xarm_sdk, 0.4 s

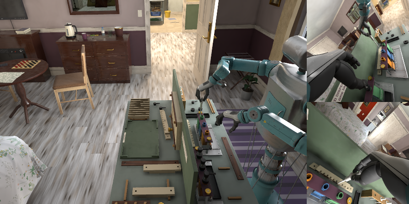R 499 -167 311, 0 -1 -100, 100 -9 0, 4, tips 15 35 125, 21 56 126, 4 53 126. L 440 152 339, 13 -16 -98, -63 75 -21, 49, tips 15 -15 124, 21 -79 125, 4 -79 125. Base. Camera 808 1016 1050, 1 -84 -54, -100 0 -2
right.set_servo_cartesian([499.1, -167.0, 311.2, 180.0, 0.4, 85.1])
right.set_gripper_position(38)
right.move_thumb(15.4, 35.2, 124.6)
right.move_index(21.5, 55.5, 125.8)
right.move_middle(3.7, 53.4, 125.6)
left.set_servo_cartesian([440.4, 151.9, 338.8, -167.9, -0.1, -139.9])
left.set_gripper_position(438)
left.move_thumb(14.9, -14.7, 124.2)
left.move_index(20.9, -79.2, 125.2)
left.move_middle(3.9, -79.0, 125.5)
base.move(0.0, 0.0, 0.0)

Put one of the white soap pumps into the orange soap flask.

right.set_servo_cartesian([474.3, -64.0, 313.3, 180.4, 0.2, 102.2])
right.set_gripper_position(0)
right.move_thumb(16.2, 39.8, 123.5)
right.move_index(21.2, 52.4, 124.8)
right.move_middle(3.9, 51.5, 124.8)
left.set_servo_cartesian([440.7, 152.0, 339.1, -167.8, -0.1, -139.9])
left.set_gripper_position(434)
left.move_thumb(15.0, -14.6, 124.2)
left.move_index(20.9, -79.0, 125.2)
left.move_middle(3.9, -78.9, 125.5)
base.move(0.0, -0.1, 0.0)
